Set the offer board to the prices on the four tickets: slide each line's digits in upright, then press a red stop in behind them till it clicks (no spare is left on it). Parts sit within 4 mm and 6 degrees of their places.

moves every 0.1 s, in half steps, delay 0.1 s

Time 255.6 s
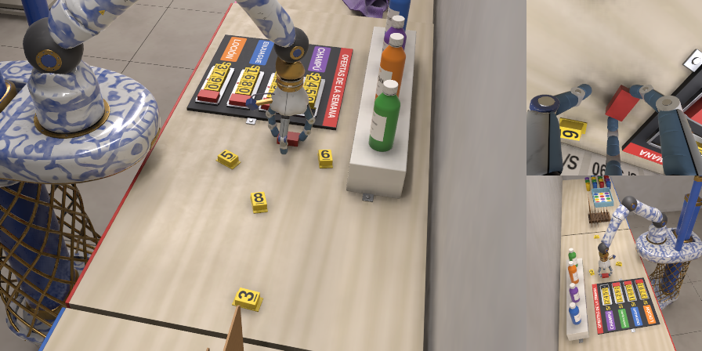C542 R513728532500600500523500597061t500455647i532516650m469515650e462603518

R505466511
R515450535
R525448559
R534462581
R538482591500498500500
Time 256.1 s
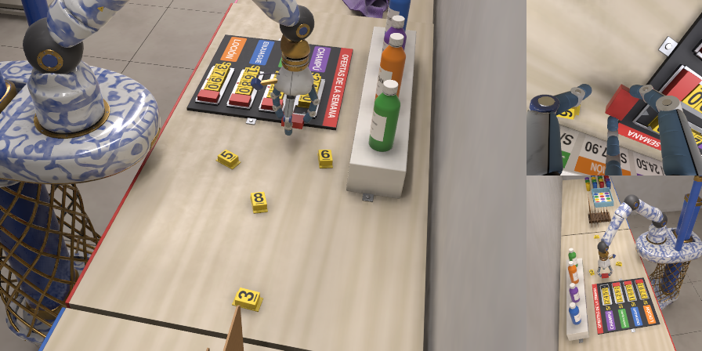C542 R517718544500600500523500597053t500455647i526515649m475515649e460601523

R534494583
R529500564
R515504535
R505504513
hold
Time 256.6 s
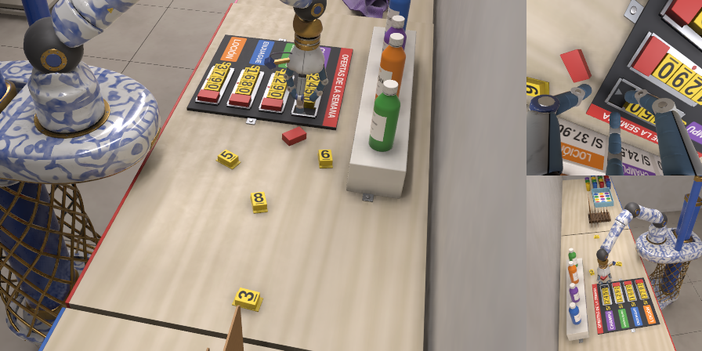C542 R523717558500600500523500597048t500455647i521514648m479514648e463608530

hold
R498498486500486500500t500508500i511505499m488505499
R496496469500470500500t500502500i516507499m484508499
R492496449500452500500t500499500i516508499m484508499
R488498434500438500500
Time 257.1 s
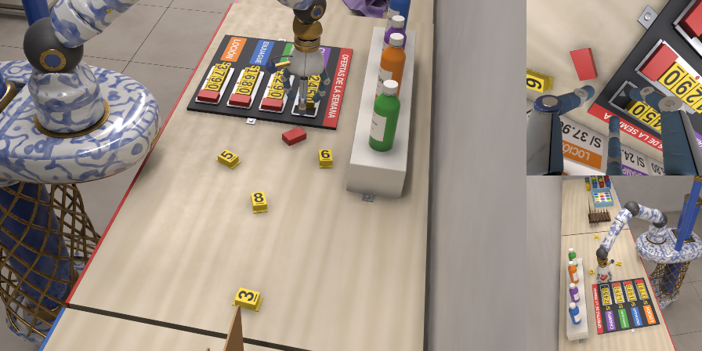C542 R522717552500600500503500600065t500458647i534520647m466520647e463606525

R488500425501428502500
R488500425501428502500
R491504441501442502500
R495506461502460499500
R498506479500478500500m499500500
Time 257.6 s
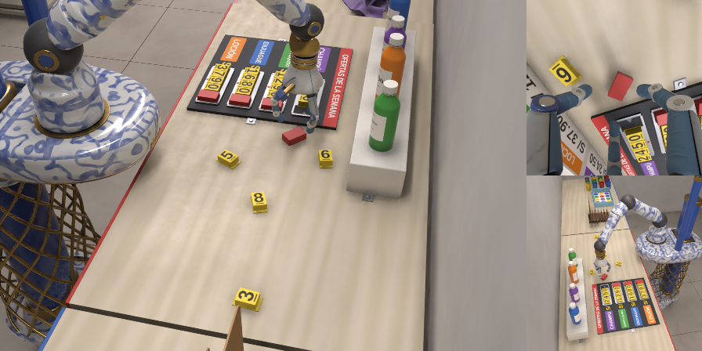C542 R520718536500600500450500587073t500456647i539523647m462522647e462603511

R499506492
hold
R500500500500500500500
hold
hold
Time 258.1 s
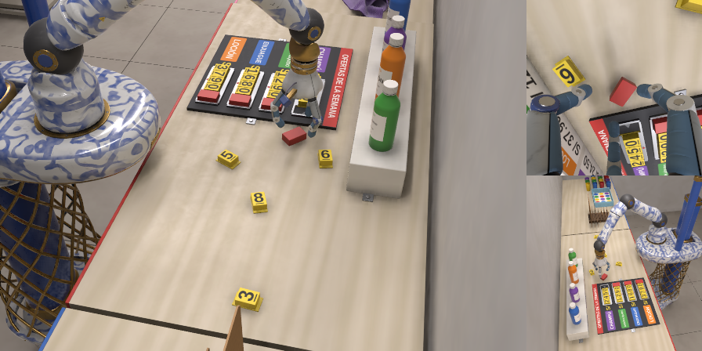C542 R520718535500600500447500585073t500456647i539523647m461522647e462603510

R499518498
R499536498500498500500
R499544498
R500540500
R500528500
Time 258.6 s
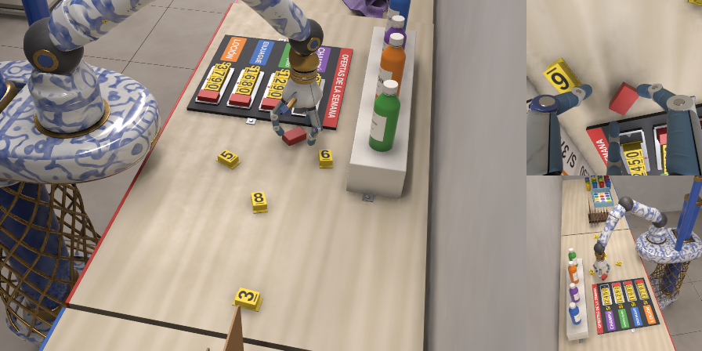C542 R520726534500600500446500584074t500456647i539523647m461522647e466608511

R500516500
hold
hold
hold
Ri491494501m510495501
Ri492495502m509495502
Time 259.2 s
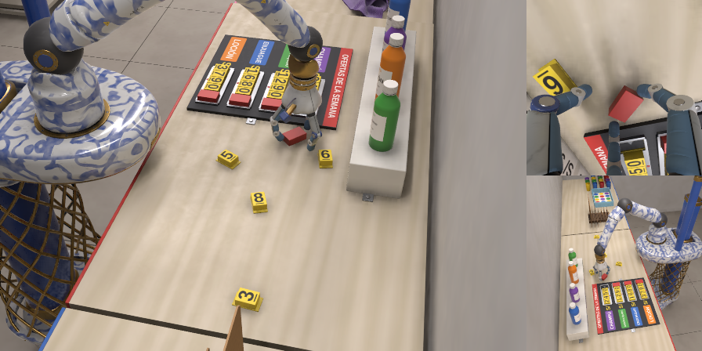C542 R520729534500600500446500584071t500456647i537522647m462521647e466609511

Ri492495501m509495501
Ri490495500m510494500
Ri489495500m511494499
Ri489496500m511495499
Ri487497499
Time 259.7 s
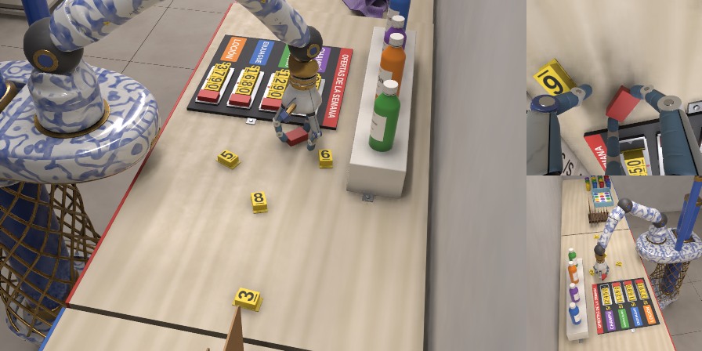C542 R520728534500600500446500584061t500456647i532516650m469515649e466609511

Rm511498498
hold
Rm511499498
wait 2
R501484502500502500500
R502466510500508500500
R505452533500526500500
R508448555500546500500
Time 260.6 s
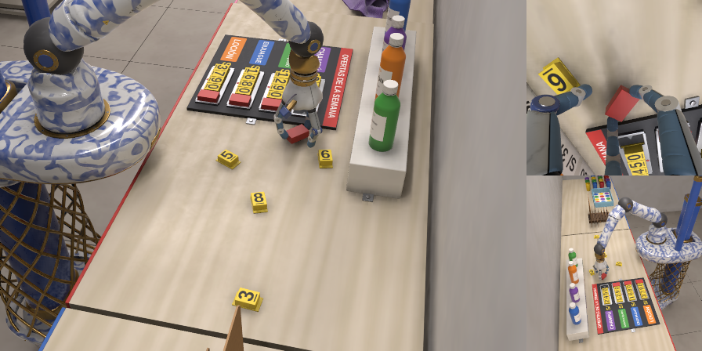C542 R520724536500600500450500587061t500456647i531516650m468515650e464606513

R512462575500566500500
R512480586498578501500
R511494578498572501500
R509500559499558498500
R506506534499538498500
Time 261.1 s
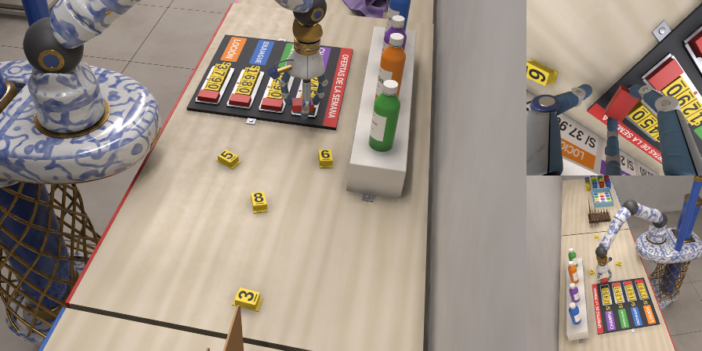C542 R523717555499600500507500600061t500456647i531516650m468515650e463607528

R504510520500520500500
R502510510502508499500
R499506503
hold
R499502498500500500500
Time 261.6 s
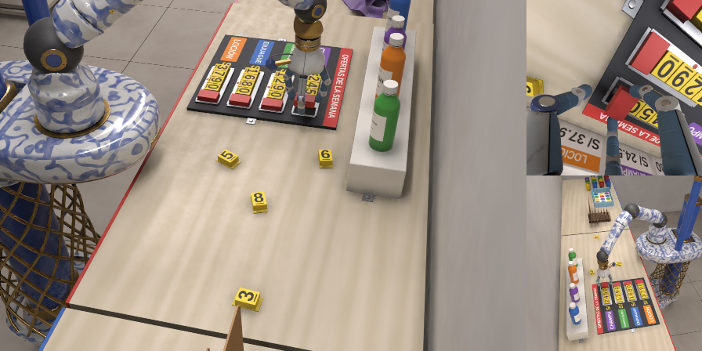C542 R523719559500600500521500598061t500456647i531516650m468515650e464609530

hold
R500500500
hold
hold
R502506499500502500500
R501512497
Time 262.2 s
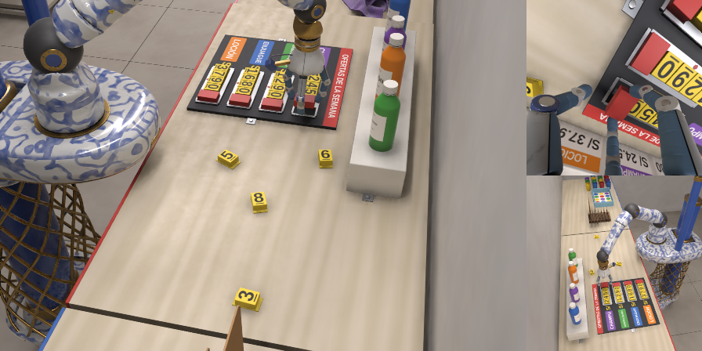C542 R524719559500600500521500598061t500456647i531516650m468515650e464609530

R501518497
R499520498
R500518500
R500514500
R500510500
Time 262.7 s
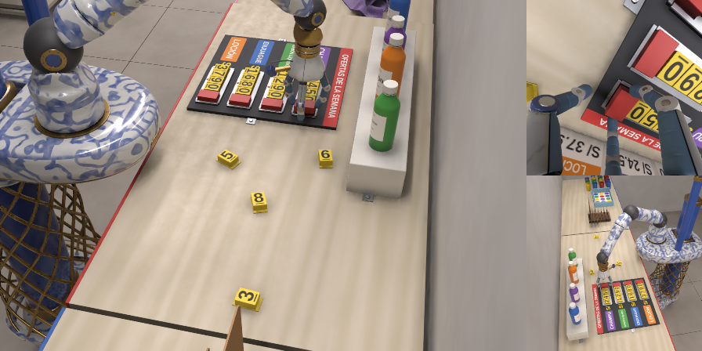C542 R524724559500600500522500598061t500456647i531516650m468515650e465612530

R500506500
R500504500
hold
hold
hold
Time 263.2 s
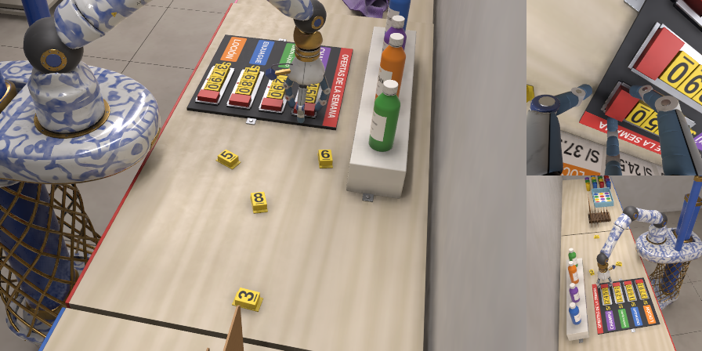C542 R524725559500600500522500598061t500456647i531516650m468515650e466612531

R500498500i494499499m506499499
R500496500i499500500m501500500
Rt500499500i501501500m499501500
Rt500498500i501501500m499501500
Rt500497500i502501500m498501500
R500498500t500496500i502502499m498502499
R500494500t500492500i506505498m493506498
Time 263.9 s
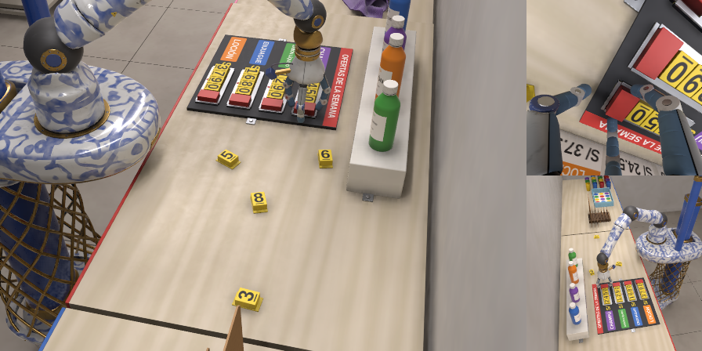C542 R524725559500600500522500598065t500453647i534517651m466516650e466612531

R501490502t500494500i508506497m492507498
R503486512t500497500i506505497m495506498
R506482526t500502500i502503498m499503498
R518484553t500503500i500501499m501501499
R524490573t500504500i499500500
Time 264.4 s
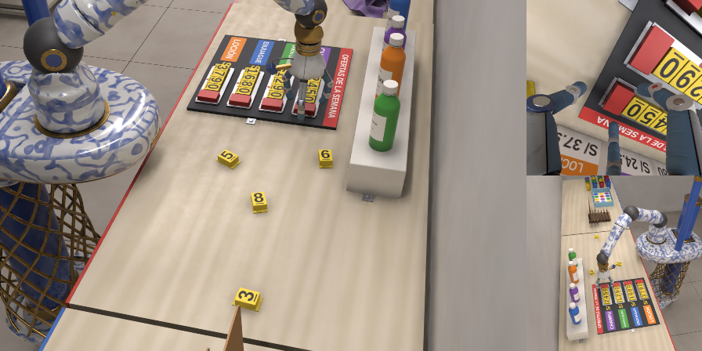C542 R525722562500600500522500598080t500448647i540523647m460523647e465613533

R519500561t500504500m501500500
R510506535t500505500
R505506513
R502506504
hold
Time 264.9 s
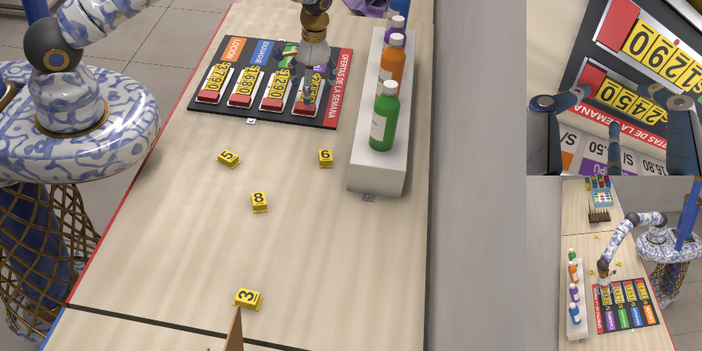C542 R528722573500600500522500597075t500454647i540523647m461523647e467619538

hold
hold
R500512500
R500524500
R500528500
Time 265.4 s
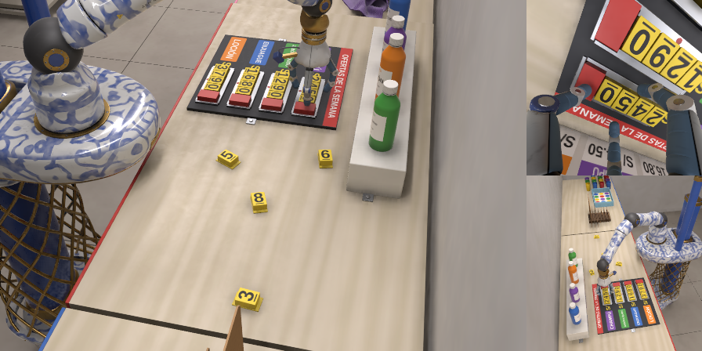C542 R528724573500600500522500597075t500455646i540523647m461523647e467620539

R500530500
R500532500
hold
Rt500500502
hold
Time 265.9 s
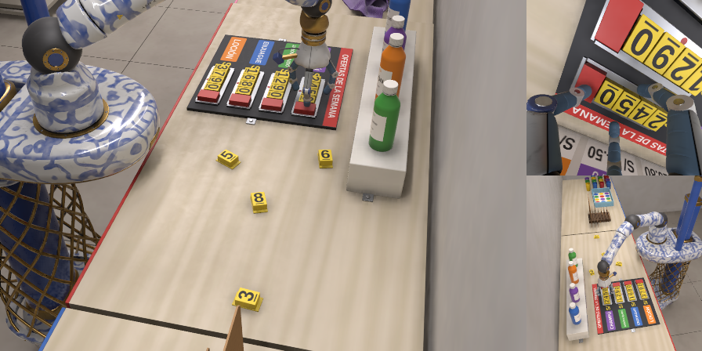C542 R528725573500600497522503597074t500455645i540523647m461523647e467622541

hold
R500532500t500500503
R500534500509500501500
hold
R500536500t500499503
hold
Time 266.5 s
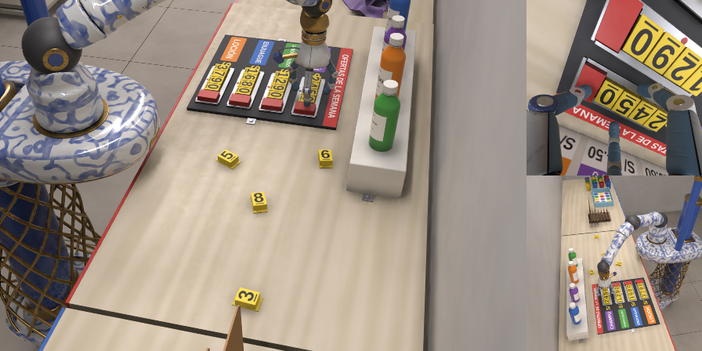C542 R528725573500600495523504597074t500455646i540523647m461523647e467622541

hold
R500540500
R499544498
hold
hold
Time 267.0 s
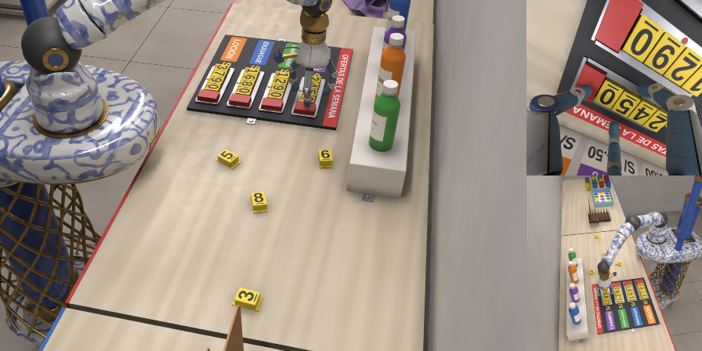C542 R528725573500600494523505597074t500456646i540523647m461523647e467623542

hold
R500548500t500498503
R500550500
hold
hold
R499526498
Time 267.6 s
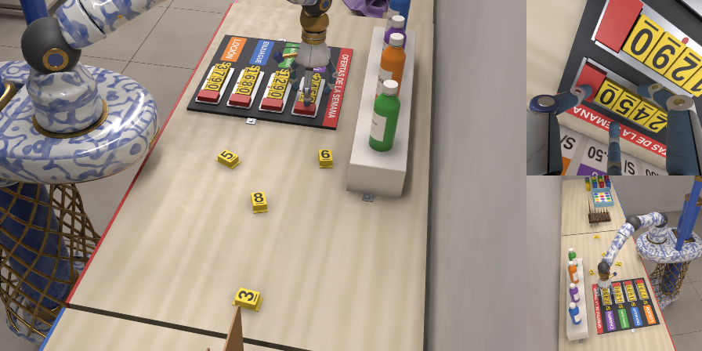C542 R528725573500600493523506597074t500455646i540523647m461523647e467624542

R499504498
R501494497t500498502
R501488497
R499488498t500498500
Rt500501498
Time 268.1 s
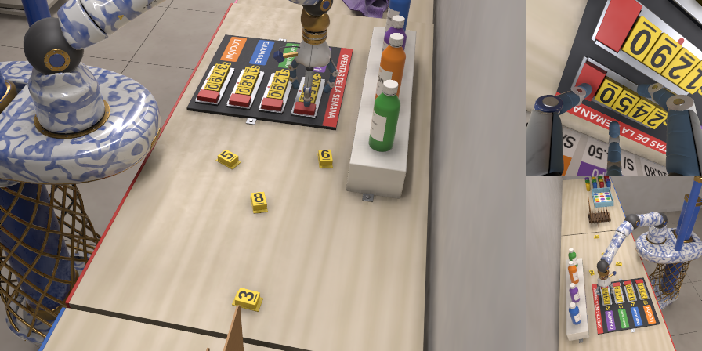C542 R529723573500600499522501597075t500454649i540523647m461523647e467620539

R500500500
Rt500501498
hold
hold
R500518500
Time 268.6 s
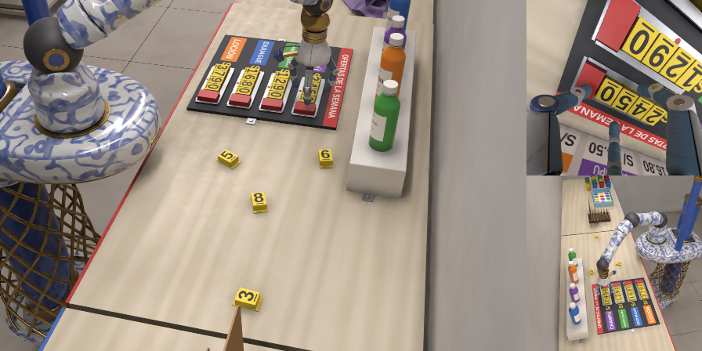C542 R528722573500600500522500597075t500455647i540523647m461523647e467619538

R500536500
R500544500
R500552500
R501552502
Rt500500504
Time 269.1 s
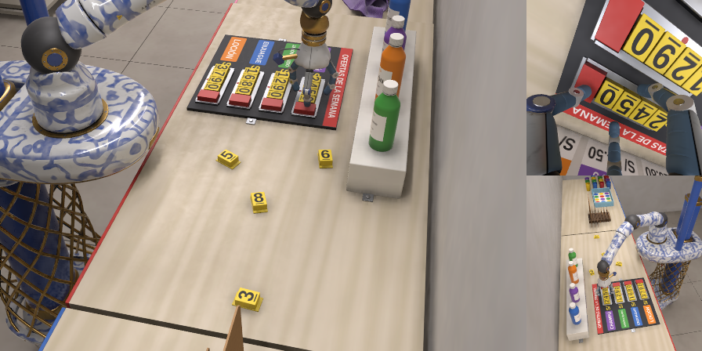C542 R528725573500600496523504597074t500455644i540523647m461523647e468623541

hold
Rt500499505
R500542500
R500510500
R500476500t500499504
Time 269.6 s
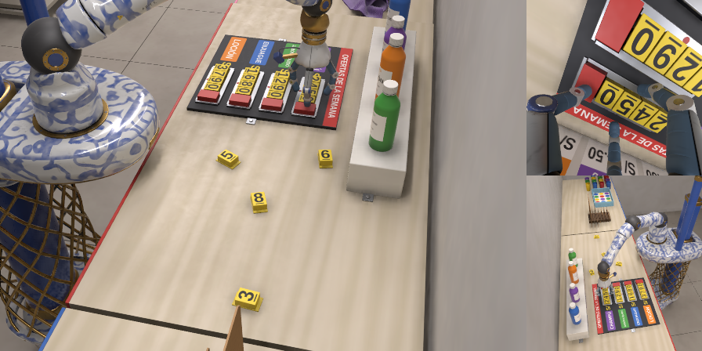C542 R528724573499600494522506597074t500455647i540523647m461523647e467623542

R499458498
R497450493t500500499
R493472477
R489490459t500500498
R484484442t500500499
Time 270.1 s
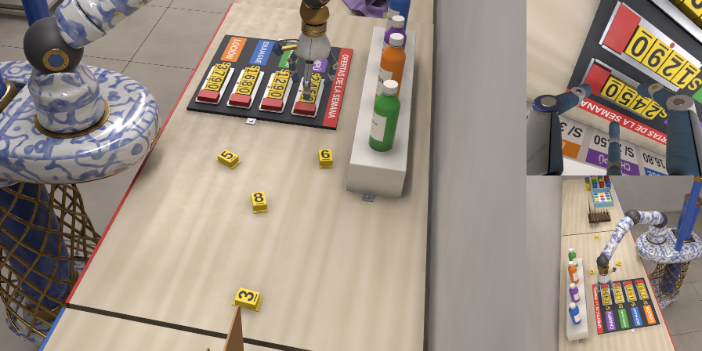C542 R527717569500600500522500597075t500455647i540523647m461523647e465614535

R481472439
R483474449e481460475
R489482463
R497490482
R499496492
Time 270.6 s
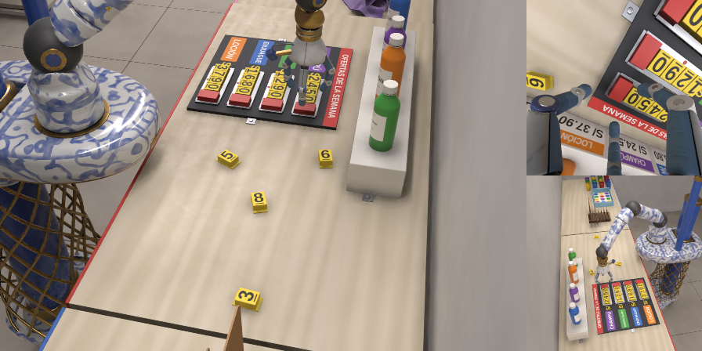C542 R524711558500600500522500597075t500455647i540523647m461523647e461605529

R499498498
hold
hold
hold
R498536496526500494500
R497566493547500489500
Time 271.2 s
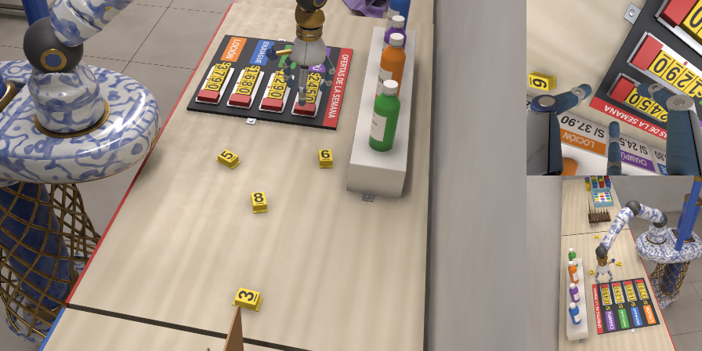C542 R524714558501600506522494597075t500455647i539523647m461523647e462605526

R498560490539502490500
R499538498
R500530506504500498500
R502528504
R500522500
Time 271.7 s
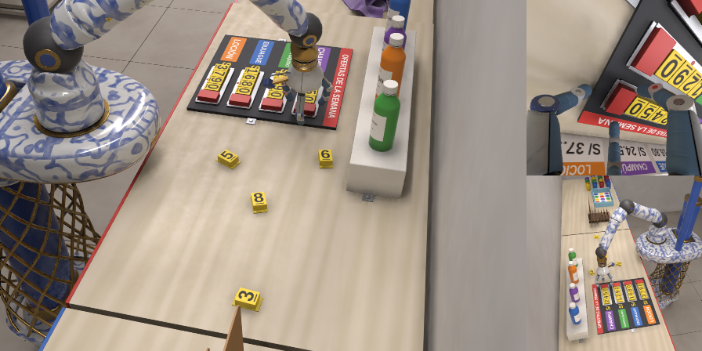C542 R524725557505597523522476595075t500455647i539523647m461523647e466609516

R501512502
hold
R500502500
hold
hold
Ri491495500m508495500
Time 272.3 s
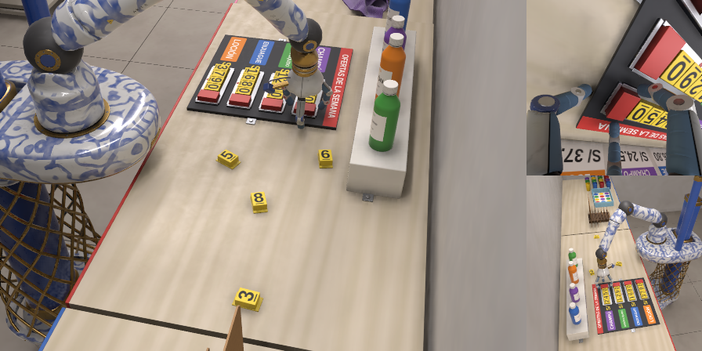C542 R524727558505597523522476595075t500455647i539523647m461523647e467611517

Ri491495502m508495502
Ri491495501m508495501
Ri491495501m509495501
Ri489494500m510494500
Ri489494499m511495500
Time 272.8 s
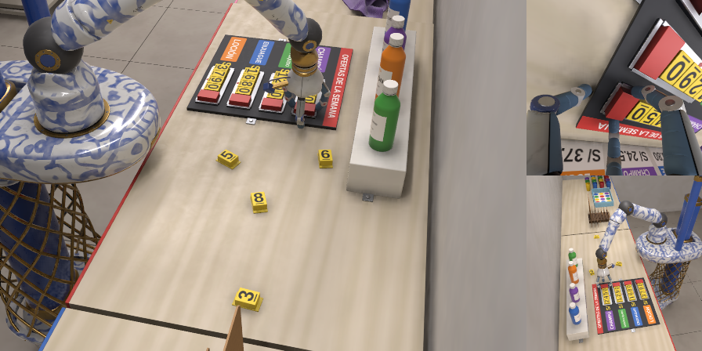C542 R524727558505597523522476595063t500455647i532517649m468517649e467610517

Rm513495498
Ri489496498
Ri489497498
Rm512497498
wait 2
R498494496
R498484496498500501500
R499472498486500504500
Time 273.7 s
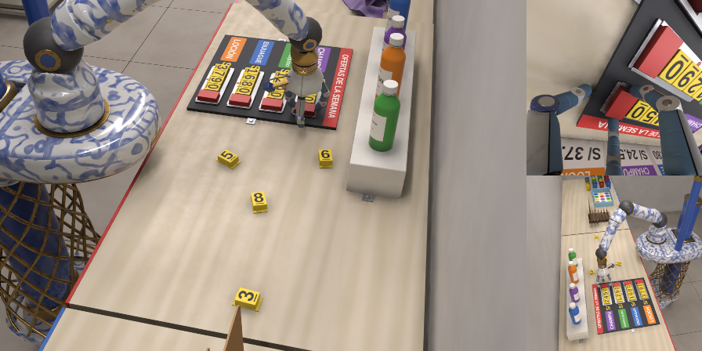C542 R524725557505597523522476595062t500455647i532516650m469516650e466609516

R500466500474500506500
R501464502469500509500
R501466502469500509500
R500476500478500505500
hold
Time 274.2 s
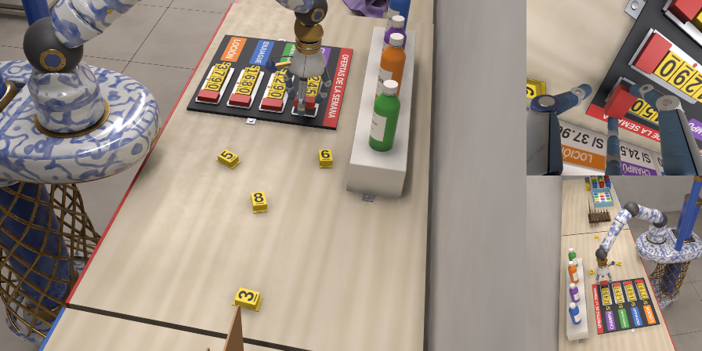C542 R524717557500600501523499597061t500455647i533515650m469515650e463607529

hold
hold
R500482500
R499464498498500501500
R495454493490500502500
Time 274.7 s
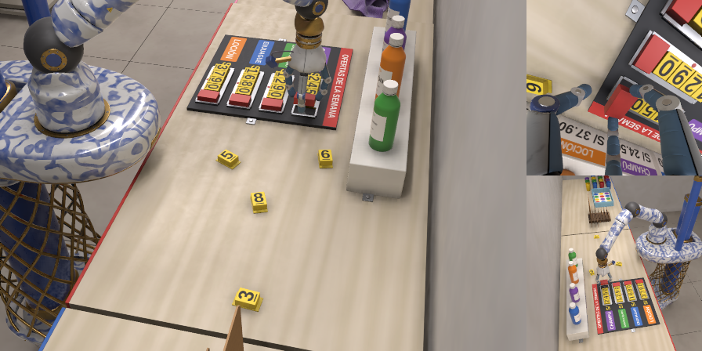C542 R524713557500600499523501597061t500455647i533515650m469515650e462606529

R489458489483500505500
R486474486474500506500
R484490483468500507500
R483500481463500509500
R483500481463500509500
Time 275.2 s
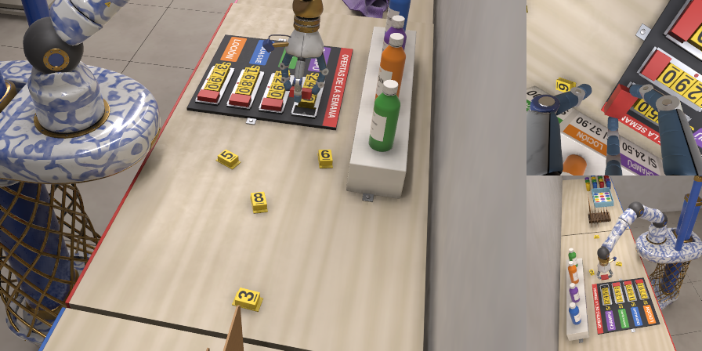C542 R520708552494597476522524594061t500455647i533515650m469515650e459606537

R483502479463500509500
R483502479463500509500
R483502479463500509500
R483502479463500509500
R483502479463500509500
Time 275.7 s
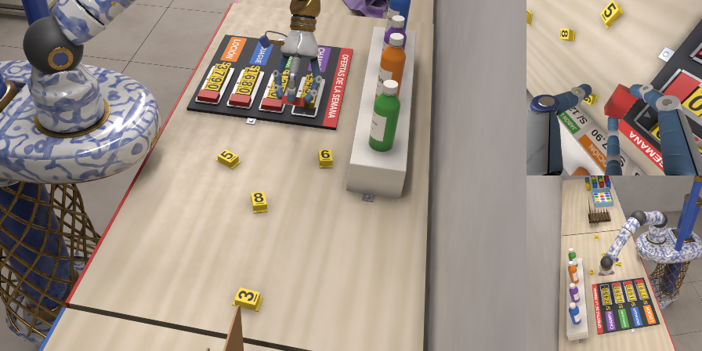C542 R515708546487583446519555581061t500455647i533515650m469515650e460615548

R482504482463500509500
R482516482463498509500
R483532481464498508500
R483548479464500508500
R483554481466500507500
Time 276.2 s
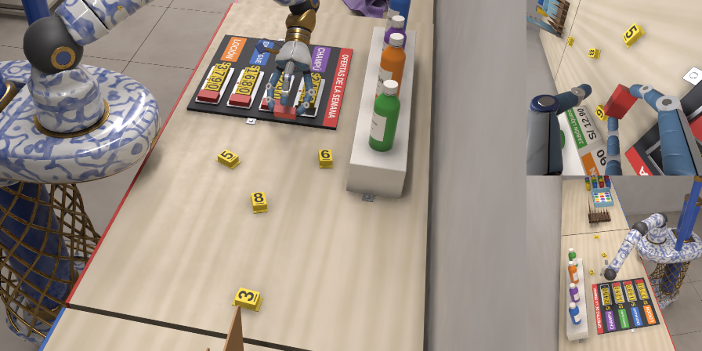C542 R511713540482560422514580559061t500455647i533515650m469515650e462630557

R488546486474500506500
R492532490483500505500
R495518493
hold
R500502500
